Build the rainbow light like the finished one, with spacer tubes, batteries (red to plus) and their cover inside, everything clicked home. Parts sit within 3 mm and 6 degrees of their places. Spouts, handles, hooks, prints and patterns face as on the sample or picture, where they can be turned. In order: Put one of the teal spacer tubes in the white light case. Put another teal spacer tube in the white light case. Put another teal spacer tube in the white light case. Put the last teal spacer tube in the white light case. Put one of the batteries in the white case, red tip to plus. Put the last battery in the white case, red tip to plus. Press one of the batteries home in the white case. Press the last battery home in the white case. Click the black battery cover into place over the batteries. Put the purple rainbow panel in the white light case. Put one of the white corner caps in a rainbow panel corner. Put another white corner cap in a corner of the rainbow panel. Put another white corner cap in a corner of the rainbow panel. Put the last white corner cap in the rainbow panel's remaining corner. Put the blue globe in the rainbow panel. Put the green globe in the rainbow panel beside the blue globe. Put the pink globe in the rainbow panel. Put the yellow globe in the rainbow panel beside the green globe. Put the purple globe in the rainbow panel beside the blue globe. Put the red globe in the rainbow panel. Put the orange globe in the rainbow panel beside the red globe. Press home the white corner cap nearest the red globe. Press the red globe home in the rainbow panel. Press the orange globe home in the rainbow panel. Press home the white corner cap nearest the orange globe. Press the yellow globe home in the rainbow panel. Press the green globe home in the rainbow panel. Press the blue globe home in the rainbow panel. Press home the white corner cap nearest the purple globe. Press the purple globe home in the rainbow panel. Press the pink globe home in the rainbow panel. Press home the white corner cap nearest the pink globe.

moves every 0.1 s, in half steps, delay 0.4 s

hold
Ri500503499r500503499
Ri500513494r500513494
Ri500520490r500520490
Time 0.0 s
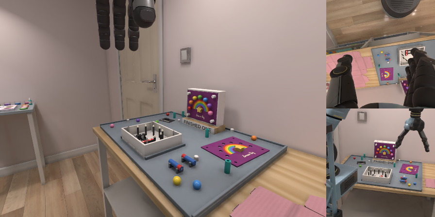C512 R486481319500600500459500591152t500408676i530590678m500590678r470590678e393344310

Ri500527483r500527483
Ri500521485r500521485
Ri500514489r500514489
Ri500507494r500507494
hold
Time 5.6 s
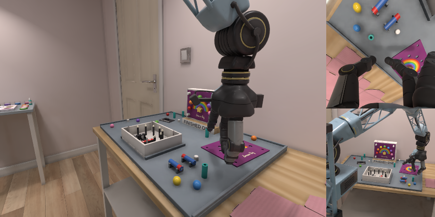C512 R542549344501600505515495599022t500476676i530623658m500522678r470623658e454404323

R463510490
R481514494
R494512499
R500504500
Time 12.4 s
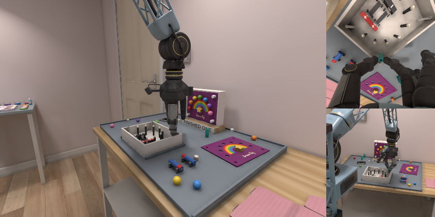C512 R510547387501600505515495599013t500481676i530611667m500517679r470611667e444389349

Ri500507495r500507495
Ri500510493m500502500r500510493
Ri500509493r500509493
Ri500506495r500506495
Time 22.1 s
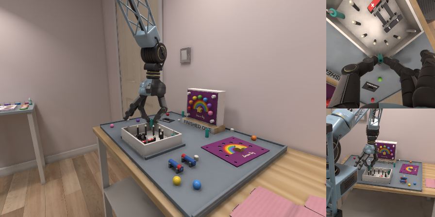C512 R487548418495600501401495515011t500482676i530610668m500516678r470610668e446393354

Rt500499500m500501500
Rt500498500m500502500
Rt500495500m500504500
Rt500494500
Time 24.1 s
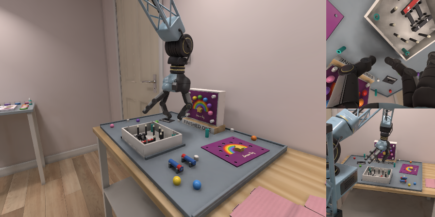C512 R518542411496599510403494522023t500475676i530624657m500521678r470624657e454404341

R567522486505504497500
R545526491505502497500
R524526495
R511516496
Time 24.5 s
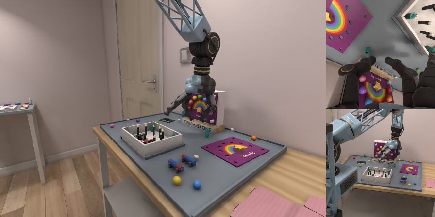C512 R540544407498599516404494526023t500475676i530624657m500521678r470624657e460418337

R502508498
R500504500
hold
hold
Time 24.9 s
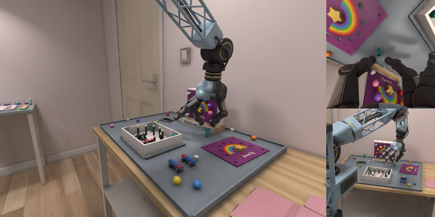C512 R546548405499598518404494527023t500475676i530624657m500521678r470624657e462425337

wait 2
R500506502
R502514502
R502522502
R500522500
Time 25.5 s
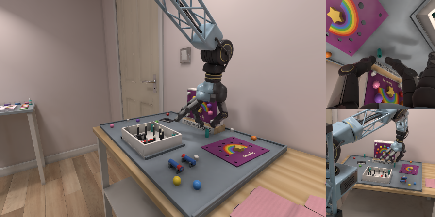C512 R546549405499598518404494527023t500475676i530624657m500521678r470624657e462426337

R498520500
R500514500
R500510500
hold
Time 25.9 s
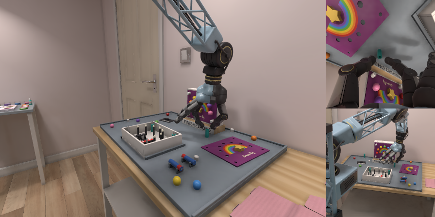C512 R547552406499598518404494527023t500475676i530624657m500521678r470624657e462429338

hold
hold
hold
Rt500502500m500498500
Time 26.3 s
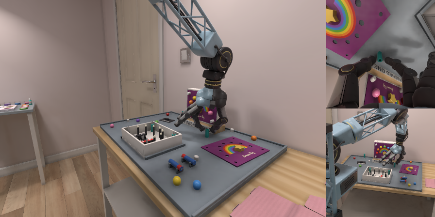C512 R547555406499598518404494527023t500475676i530624657m500521678r470624657e463430338

Rt500505500m500495500
Rm500495500
Rt500505500m500495500
Rt500505500m500495500
Rt500505500m500494500
Rt500502499i500499501m500495498r500499501
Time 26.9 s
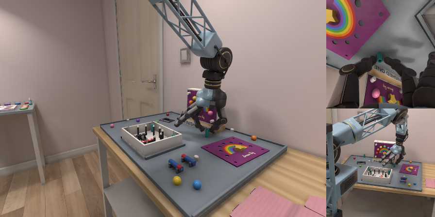C512 R546555406499598518404494527016t500479676i530624657m500518678r470624657e463430338

Ri500494505m500495497r500494505
Ri500493506r500493506
R500494500i500492506m500496498r500492506
R500484500t500503499i500492506m500497499r500492506
R493470496
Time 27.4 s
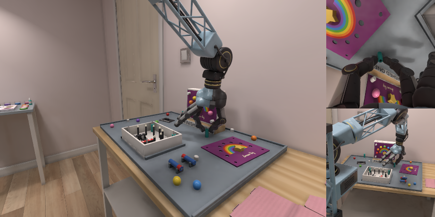C512 R546554406499598518404494527011t500481676i530624658m500515679r470624658e463430338

R482462490
R460460477500498500500
R443462463500496500500i500498501r500498501
R422464452500494500500
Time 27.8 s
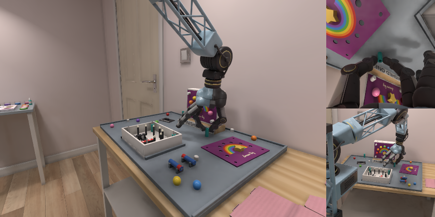C512 R546553406499598518404494527011t500480676i530614665m500515678r470614665e462427337

R409466446500494502500
R400468442500494502500
R399472439500494502500
R399476437500494502500
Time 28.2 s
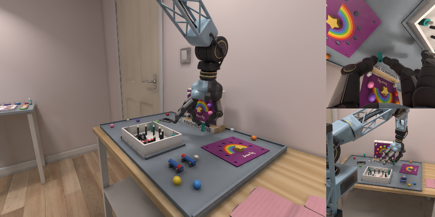C512 R538545400500598518403495525011t500480676i530611667m500515678r470611667e458412329

R399482439502494502500
R399486439502492502500
R402488442500492502500
R415492449
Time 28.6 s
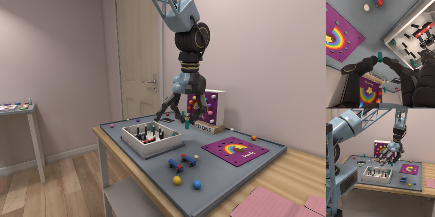C512 R518539388500598518402496521011t500480676i530610668m500515678r470610668e449395318

R429498458500496502500
R448504468
R462508475499496504500
R478508487
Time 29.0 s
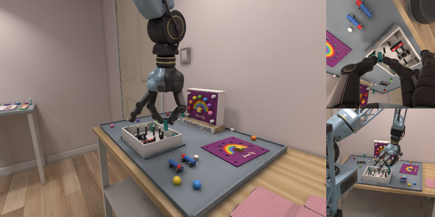C512 R497536376499598518401496517011t500480676i530610668m500515678r470610668e440382310

R489508496
R497504497
R498502500
hold
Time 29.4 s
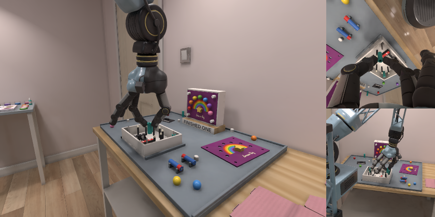C512 R487537370497598518401495515011t500480676i530610668m500515678r470610668e437380306

hold
hold
R500506500
R500512500
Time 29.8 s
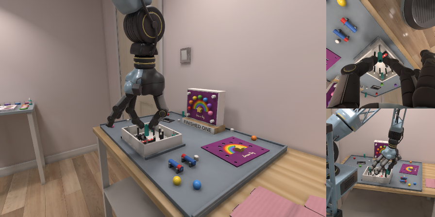C512 R486538369497598518401494514011t500480676i530610668m500515678r470610668e437380306

R500522500
R500526500
R498530500
R498530500
R498526500
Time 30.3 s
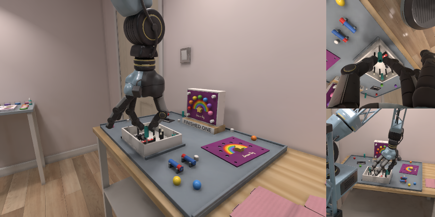C512 R486540369497598518401494514011t500480676i530610668m500515678r470610668e439382306

R500518500
R500510500
R500506500
hold
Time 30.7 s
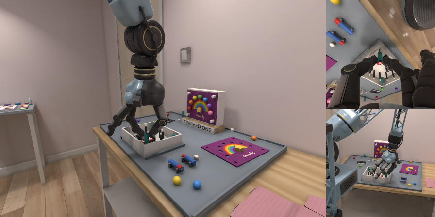C512 R486546369497598518401494514011t500480676i530610668m500515678r470610668e442385308

hold
hold
Rt500501499m500498499
Rt500499500m500499500
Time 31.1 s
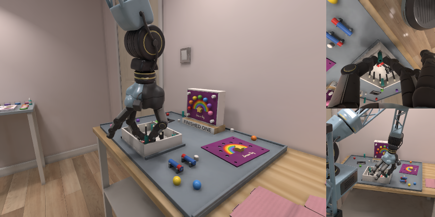C512 R486548369497598518401494514011t500481676i530610668m500515678r470610668e442386308

Rm500501500
Rt500499500
Rt500498500m500501500
Rm500501500
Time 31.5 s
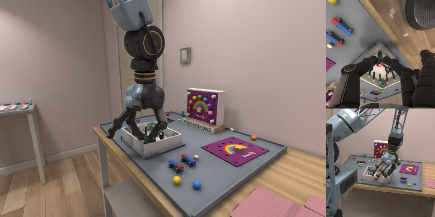C512 R486548369497598518401494514012t500481675i530610668m500516678r470610668e442386308

Rt500494501m500504500
Rt500493501
Rt500493501
Rt500492501
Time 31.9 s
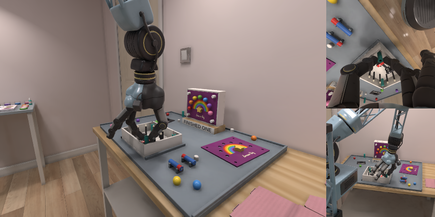C512 R486548369497598518401494514014t500480675i530610668m500517678r470610668e442386308

hold
Rt500493502
R500498500t500495501
R500490500
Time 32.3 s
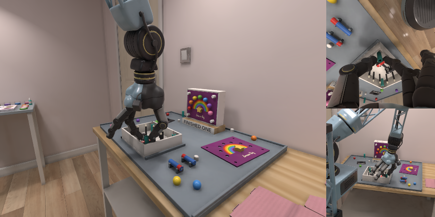C512 R486548370497598518401494514020t500478675i530610668m500521678r470610668e442386308

R498484508t500498501
R496480520500502498500t500503500i500507495m500501500r500507495
R495484544502506498500t500505500i500511493r500511493
R497490569502510498500i500510492r500510492
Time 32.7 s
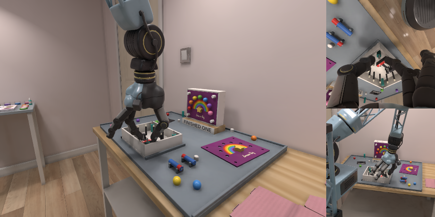C512 R486547369497598518401494514026t500472676i530610668m500521678r470610668e442385308

R501498592504512499500i500507494r500507494e507496573
R505502610505516497500i500505496r500505496e509500590
R509502621505518495500
R512502625505520495500
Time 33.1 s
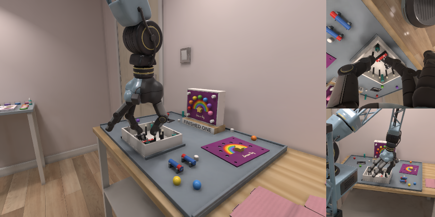C512 R486544377498598519402495518023t500475676i530619661m500522678r470619661e441383313

R516502626505520495500
R520502627505520495500
R522500625505520495500
R524502624506520493500
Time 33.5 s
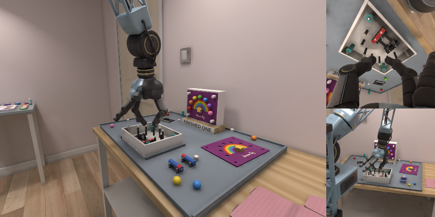C512 R487544401503597522405496530022t500476676i530625657m500522678r470625657e443384332

R529504623506518493500
R531504623504518493500
R537504621503518495500
R539504621504518493500
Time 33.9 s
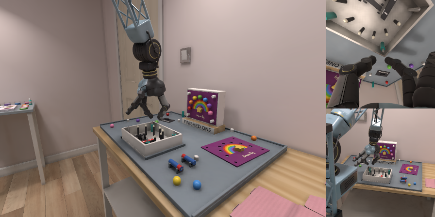C512 R491545423508597524409497542022t500476676i530625657m500522678r470625657e443386348

R548504617504518493500
R553504614504516493500
R562506610503514495500
R570508603503510495500e499578571
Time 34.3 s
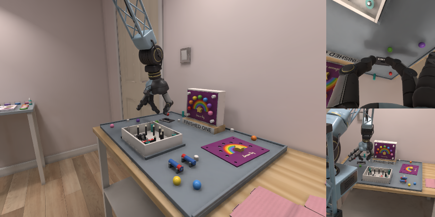C512 R498545449515596525415499553022t500476676i530625657m500522678r470624657e440392369

R577510588503508497500
R578508572
R573508551
R563506530
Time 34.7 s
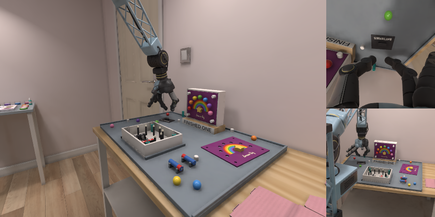C512 R511547474521594525422501563022t500476676i530624657m500522678r470624657e439408389

R548504516
R533502507
R518502504
hold
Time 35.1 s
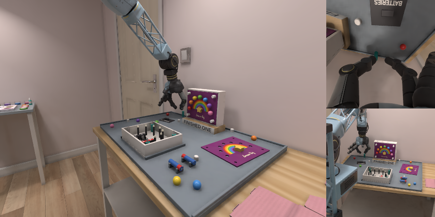C512 R525548486522594525423501564022t500476676i530624657m500522678r470624657e442426396

hold
hold
hold
hold
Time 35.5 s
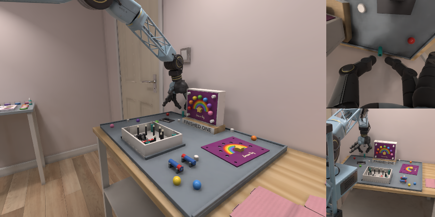C512 R530549488522594526423501564022t500476676i530624657m500522678r470624657e443431396

R502506500
R504514501
R504522501
R502524500
R498520500
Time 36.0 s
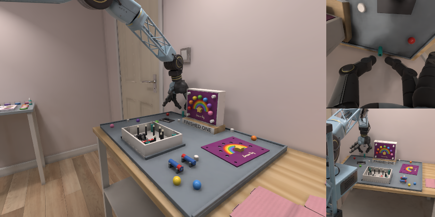C512 R530549488523594526423501564022t500476676i530624657m500522678r470624657e443431396

R498516500
R500508500
R500504500
hold
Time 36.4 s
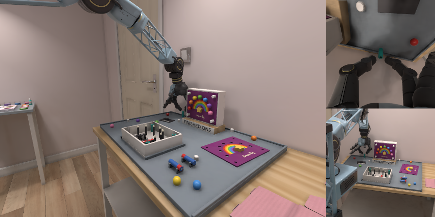C512 R530553488522594526423501564022t500476676i530624657m500522678r470624657e443435397

R500500500
hold
hold
Rt500504500m500496500
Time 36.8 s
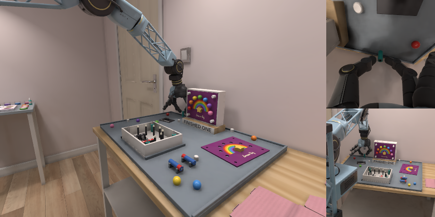C512 R530555488523594526423501564022t500476676i530624657m500522678r470624657e443436397

Rt500506500m500494500
hold
Rt500506500m500494500
Rt500506500m500494500
Rt500502499m500496498
Rt500502498i500497502m500494497r500497502
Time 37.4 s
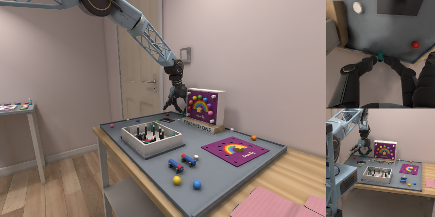C512 R530555488523594526423501564013t500480676i530624657m500517678r470624657e443436397

Ri500495504r500495504
R500494500i500495504m500495498r500495504
R500486500i500492506r500492506
R492476498
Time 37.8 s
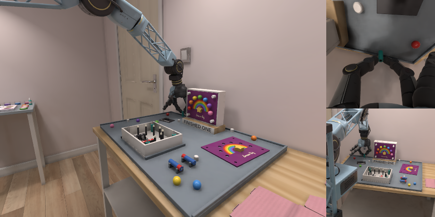C512 R530555488523594526423501564010t500482676i530623658m500516678r470623658e443436397

R477468495500504500500i500493505r500493505
R457464480500512500500
R437464460498522500500
R426470437498532500500
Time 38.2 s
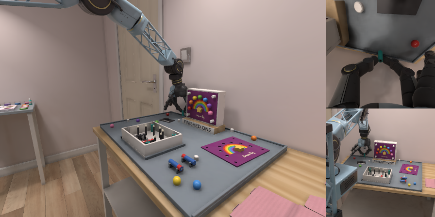C512 R530552488523594526423501564010t500482676i530615665m500515678r470615665e443433397

R419474419500538502500
R420478407500542502500
R420480399498544502500
R418482396498544502500
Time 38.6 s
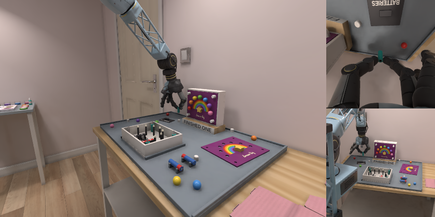C512 R519546481527594522433502574010t500482676i530611667m500515678r470611667e436413397

R420484397498544502500
R425488394498542502500
R425490394498542502500
R425492392496540501500
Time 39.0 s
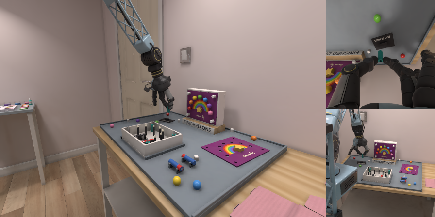C512 R502542461532594515458500591010t500482676i530611667m500515678r470611667e421392400

R425492392496540501500
R427494392498538502500
R429494393498534502500
R433496395498530502500
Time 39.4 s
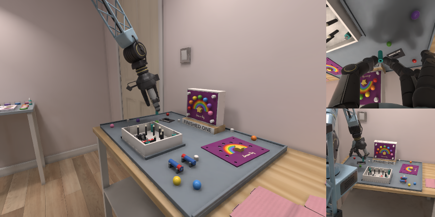C512 R489540442534594506482500598010t500482676i530611667m500515678r470611667e409383403

R438498407498522502500
R449500422498516500500
R464502439
R474504458
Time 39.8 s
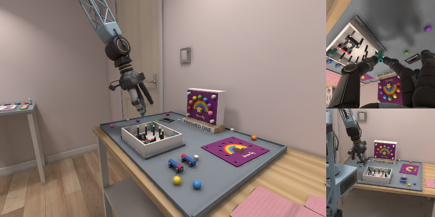C512 R474538419534594497507500600010t500482676i530611667m500515678r470611667e397374404

R485504474498500502500
R493502486
hold
hold
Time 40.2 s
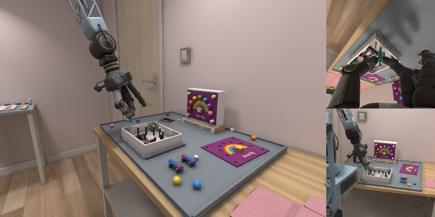C512 R464538403534594494517500599010t500482676i530611667m500515678r470611667e391370403

hold
hold
hold
R500502498502500498500
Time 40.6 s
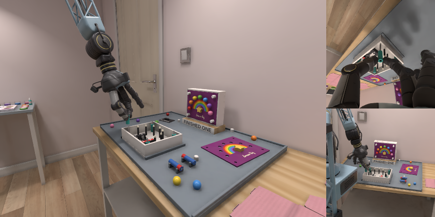C512 R463539402534594493516501599010t500482676i530611667m500515678r470611667e391369403

R501504496505500497500
R501506494507500497500
R503510497509500498500
R501518496
R500526498
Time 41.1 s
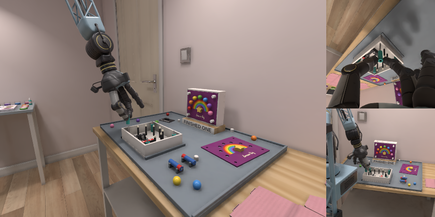C512 R463539401534594495517500599010t500482676i530611667m500515678r470611667e391369403

R498528500
R500528500
R500522498
R500518500
